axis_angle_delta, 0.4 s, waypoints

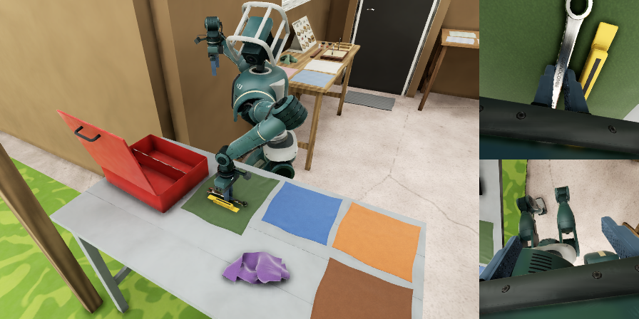R 252 -139 350, 0 0 -100, 0 -100 0, 110. L 156 429 18, 0 -1 -100, 47 88 -1, 15. Base. Camera 47 1251 833, 6 -80 -60, -100 -5 -2

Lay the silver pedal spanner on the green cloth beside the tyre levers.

right position: -0.1 -0.1 0.0; rotation: 0.55 -0.81 0.21 0.1
left position: 0.0 0.0 -0.3; rotation: 0.95 -0.26 0.19 0.1; gripper: 0.0
base: 0.0 0.0 0.0
